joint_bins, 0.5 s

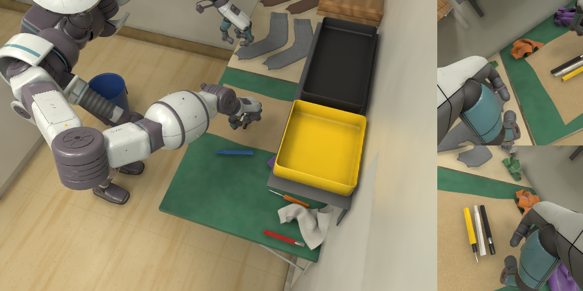R joints 145 38 -115 109 82 -39 29, 749 -10 864, 1 0 -100, 67 74 1, 9, tips 24 37 133, 26 79 136, 9 54 93. L joints 134 76 -86 134 68 -77 60, 621 290 956, 1 0 -100, -100 1 -1, 11, tips 24 -36 133, 26 -80 135, 9 -54 93. Torso joints 285. Base. Camera 931 -805 1918, -19 53 -83, 95 32 -1

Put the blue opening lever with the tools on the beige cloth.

127 132 128 124 153 133 88 21 128 128 128 128 128 128 128 128 128 128 128 128 128 128 128 128 23 128 128 128 128 128 128 128 128 128 128 128 128 128
